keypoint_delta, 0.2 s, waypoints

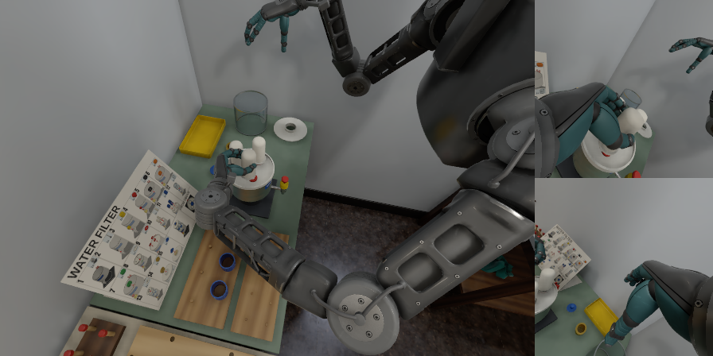R 11 385 774, -25 97 -5, -95 -25 -16, 96, tips 15 -12 123, 21 106 124, 4 106 125, -13 107 122. L -42 565 451, 69 42 59, 66 -2 -75, 38, tips 15 -20 124, 23 -73 125, 6 -73 125, -10 -43 56. Base. Camera 1638, 3 82 57, 100 -3 0

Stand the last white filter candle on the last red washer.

R500500500t500500500r500500500 L515518505484484534497482506t501483496i499510498m500510497r500500500 B500500500
